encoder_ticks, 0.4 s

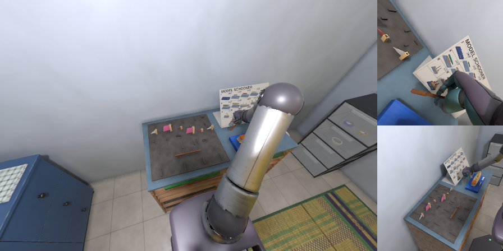R joints 47 44 6 94 92 12 -138, 551 -377 140, 7 -33 -94, 100 1 7, 0, tips 15 37 124, 16 54 125, 7 45 63, -10 43 56, -22 41 51. Torso joints 725. Base. Head -16 47. Camera 35 130 812, 64 -19 -74, -27 -96 0
2584,2543,2117,3121,3093,2184,476,0,15,37,124,16,54,125,7,45,63,-10,43,56,-22,41,51,725,0,0,2048,1867,2587

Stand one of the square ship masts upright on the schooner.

2406,2542,1786,3173,3497,2336,64,0,17,49,120,18,44,121,7,45,63,-10,43,56,-22,41,51,725,0,0,2048,1867,2587
